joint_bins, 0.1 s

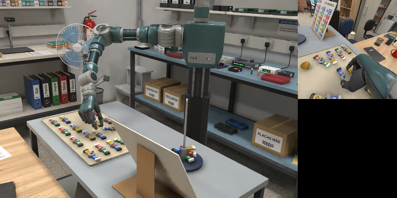R joints 72 90 -104 99 120 -19 -8, 460 -392 910, 3 42 -91, 100 -5 0, 24, tips 15 19 124, 15 74 126, 6 43 74, -10 41 66, -21 39 59. Torso joints 762. Base. Camera 1581 106 1457, -92 -22 -33, -24 97 2

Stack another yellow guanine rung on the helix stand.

128 128 128 128 128 128 128 64 128 128 128 128 128 128 128 128 128 128 128 128 128 128 128 128 128 128 128
